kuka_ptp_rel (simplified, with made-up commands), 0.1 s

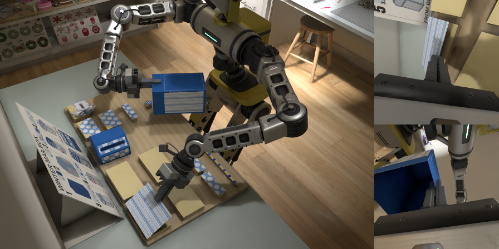R joints 94 18 -126 72 10 100 148, 338 -21 195, -87 50 0, 0 0 100, 2. L joints 92 67 -107 97 -120 43 -44, 564 364 87, 63 0 -78, -78 0 -63, 3. Torso joints 379. Base. Camera 854 924 1018, -41 -59 -70, -83 56 2

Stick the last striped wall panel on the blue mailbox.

R: PTP_REL {A1 0.04, A2 0.04, A3 0.00, A4 0.11, A5 -0.01, A6 -0.06, A7 -0.01}
R: GRIP(0.0)
L: PTP_REL {A1 1.56, A2 -0.13, A3 0.82, A4 -0.37, A5 3.28, A6 1.56, A7 -3.96}
L: GRIP(0.0)
